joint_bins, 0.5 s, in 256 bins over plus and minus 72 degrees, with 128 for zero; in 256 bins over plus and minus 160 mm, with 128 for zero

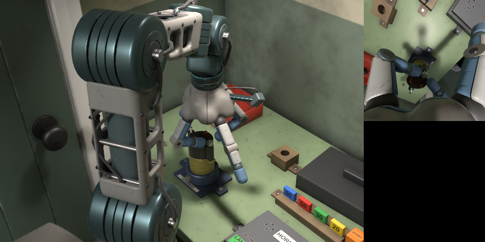R joints 17 -46 -1 120 0 61 -140, 481 97 105, 1 0 -100, -98 19 0, 22, tips 0 -21 128, 124 0 138, 0 20 127, -124 0 138. Torso joints 538. Camera -18 -542 767, 45 67 -59, 80 -60 -7

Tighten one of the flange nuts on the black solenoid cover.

128 128 128 128 128 128 128 17 128 133 128 128 128 128 128 124 129 128 128 128 128
